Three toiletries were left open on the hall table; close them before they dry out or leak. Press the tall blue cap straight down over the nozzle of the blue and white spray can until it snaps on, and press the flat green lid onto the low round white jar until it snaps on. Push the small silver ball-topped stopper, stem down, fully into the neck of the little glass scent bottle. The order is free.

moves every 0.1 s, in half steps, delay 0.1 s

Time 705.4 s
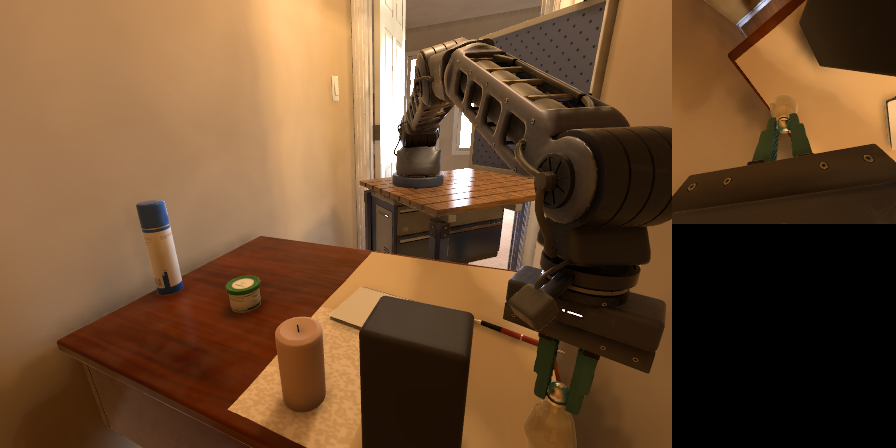C518 R558572316500600500430500571017e562478435

R500502500
hold
hold
R500494500
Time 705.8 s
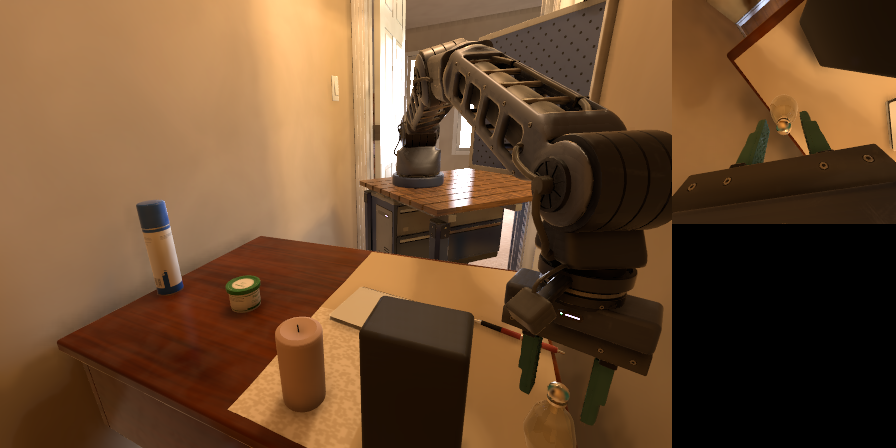C518 R558573316500600500430500571044e562478435

R500478500
R500454502
R500424510
R503404520
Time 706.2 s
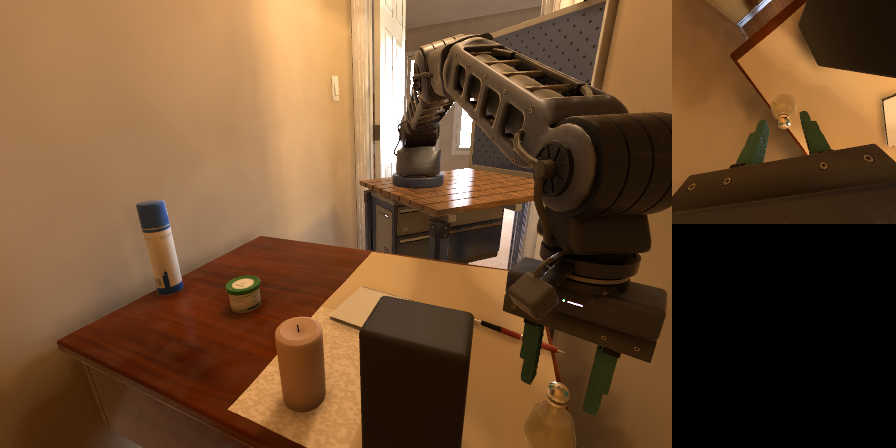C518 R558568316500600500430500571044e562476436

R504396534
R504400544
R504416542
R503436530
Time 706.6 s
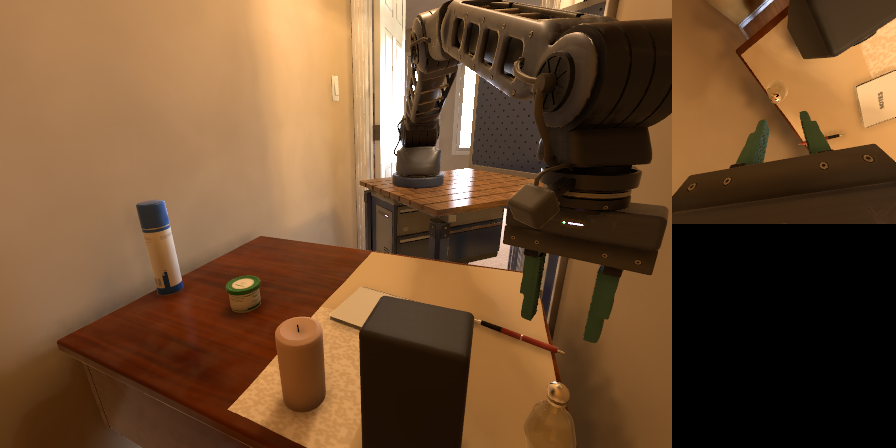C518 R559551322500600500430500571044e561460441

R501464514
hold
R500496500
hold
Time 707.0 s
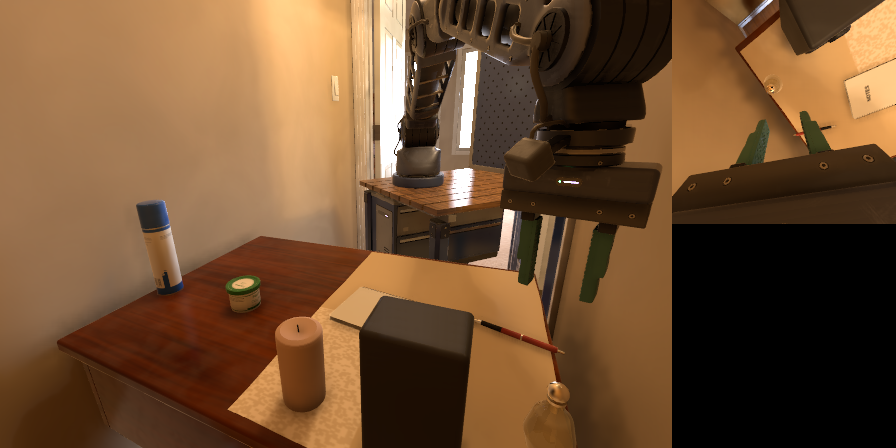C518 R559544324500600500430500571044e561451445

hold
hold
hold
hold
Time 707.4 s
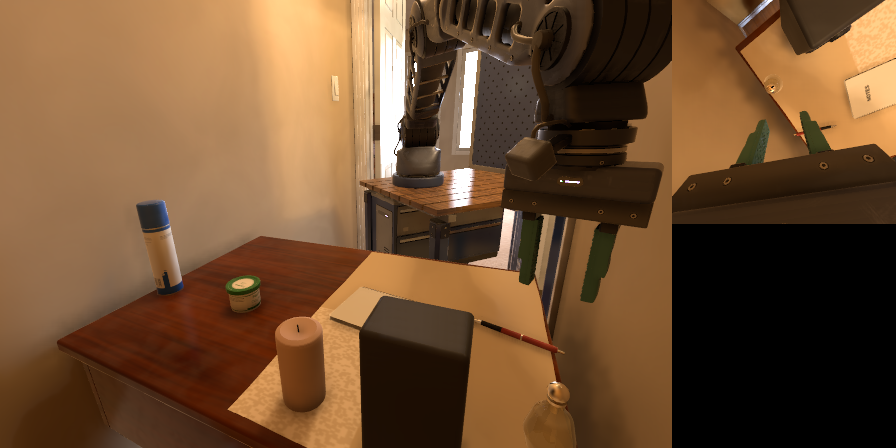C518 R559544324501600500430500571044e561452445

hold
hold
hold
hold
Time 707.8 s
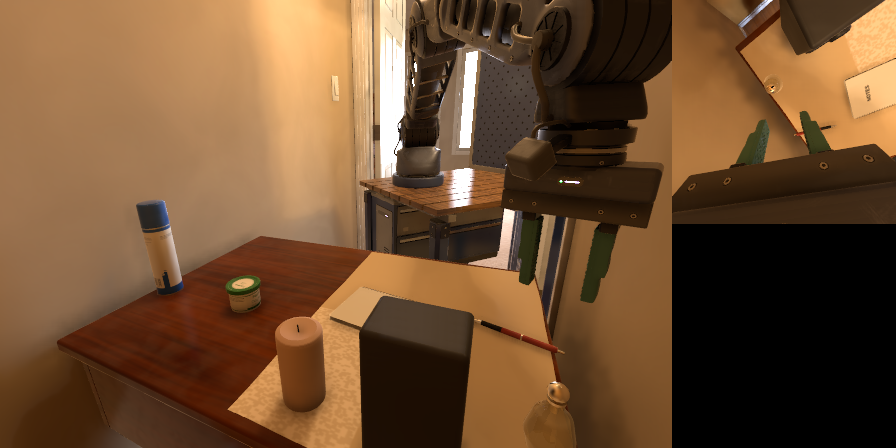C518 R559544324501600500430500571044e561452445

done
